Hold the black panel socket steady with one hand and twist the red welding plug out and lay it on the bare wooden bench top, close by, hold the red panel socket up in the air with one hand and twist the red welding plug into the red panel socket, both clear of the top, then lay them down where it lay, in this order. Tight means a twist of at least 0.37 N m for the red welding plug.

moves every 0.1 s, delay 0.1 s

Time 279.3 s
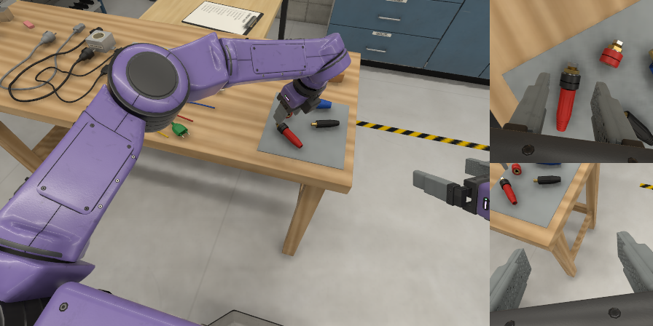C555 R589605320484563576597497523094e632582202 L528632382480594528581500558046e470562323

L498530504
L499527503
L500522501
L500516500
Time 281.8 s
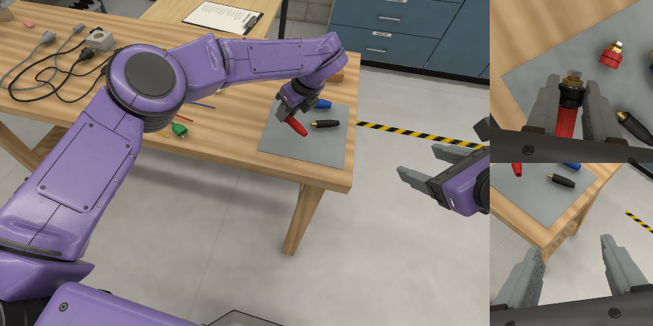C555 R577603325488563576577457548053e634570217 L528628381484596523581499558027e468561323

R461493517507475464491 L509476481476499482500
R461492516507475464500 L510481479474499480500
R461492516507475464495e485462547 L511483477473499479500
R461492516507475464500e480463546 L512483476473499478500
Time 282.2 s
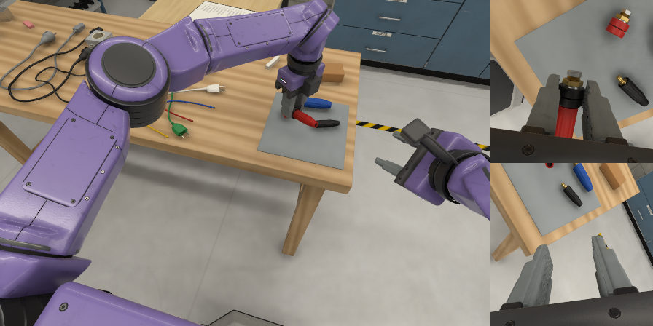C555 R566601330492562578544432559039e632560228 L531622376501600501581499559027e465560324

R461493516506475464500e477464545 L512483476473499479500
R461492516506475464500e472463542 L511484477475499480500
R462492516506475464500e469463538 L509485480478499482500
R466494515507474464500e468466531 L506489485484499487500
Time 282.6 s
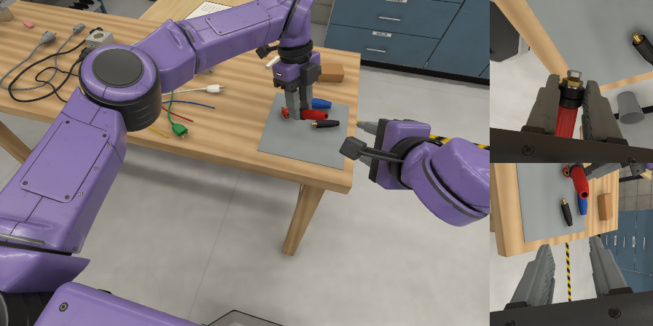C555 R552598336494559580491419559039e623545246 L535616368525592471579498561027e460565326

R470496515507475465500 L503494492
R473499517506478469500
R475503522505483475500
R477508527503489484500
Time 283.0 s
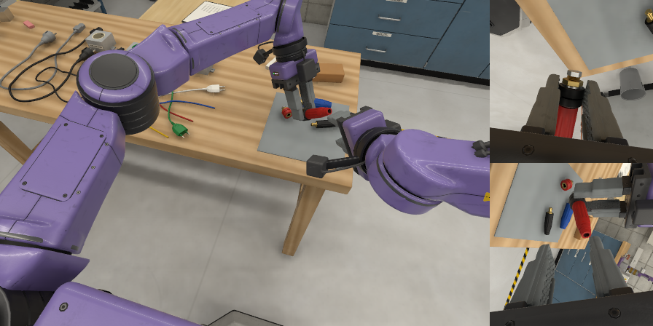C555 R544598340495556583454425548039e615538252 L536615366531588464579497561027e459567327

R481513531
R487515528
R493513523
R497509514
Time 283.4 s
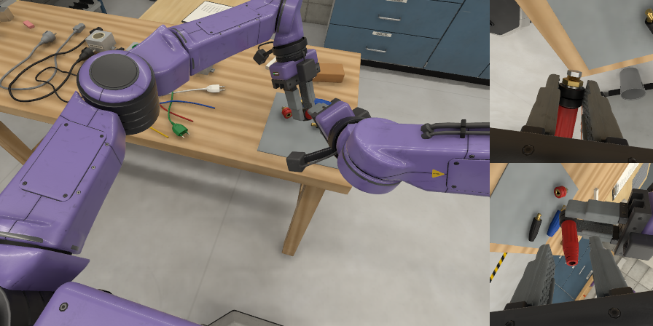C555 R539601349495555583443430542039e607536262 L536615366531588464579497561027e459567327

hold
hold
hold
hold
R501504506
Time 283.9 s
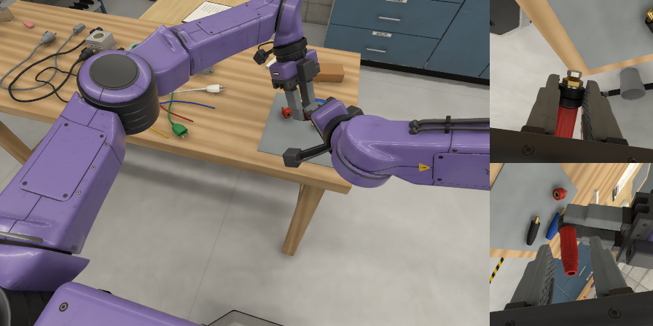C555 R538603352494555583443430542039e605537265 L536615366531588464579497561027e459567327

R501509512
R502514518
R502516520
R502514518
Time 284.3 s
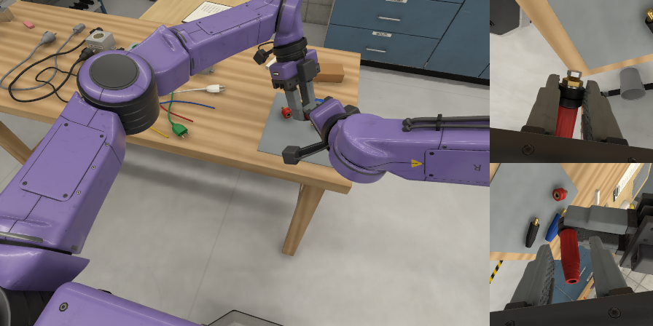C555 R538606356494555583443430542039e604539267 L536615366531588464579497561027e459567327

R501511514
hold
R501503504 L500499499
hold
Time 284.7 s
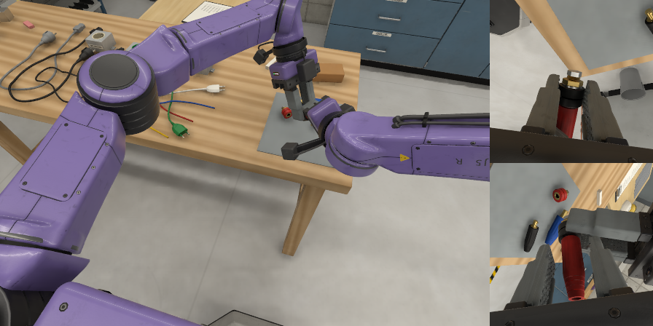C555 R539609360494555583443430543039e603542270 L536615366531588464579497561027e459567327

hold
hold
R500500500500499500461
hold
hold
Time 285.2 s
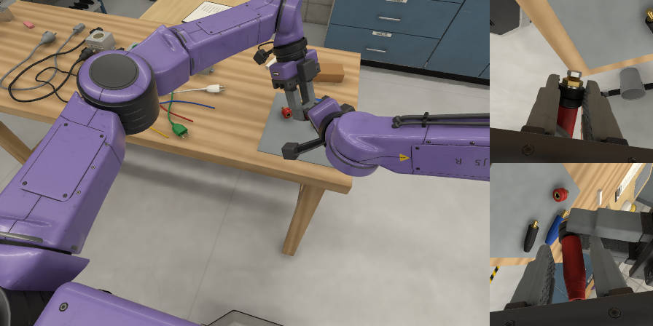C555 R539609361494555583443430542038e603542271 L536615366531588464579497561027e459567327

hold
R499500499500500500500
hold
hold
R500500500500500500500
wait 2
R501500500509485488500e509504495
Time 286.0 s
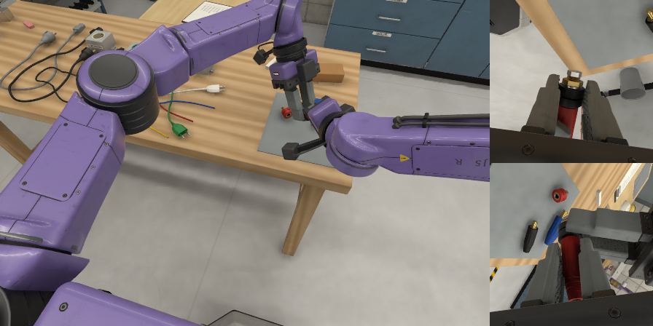C555 R539609361494555584443429542021e603542271 L536615366531588464579497561027e459567327

R501500500519470475500
R501500499527456463500
R502501499532450457500
R501500499533446454500e537532479
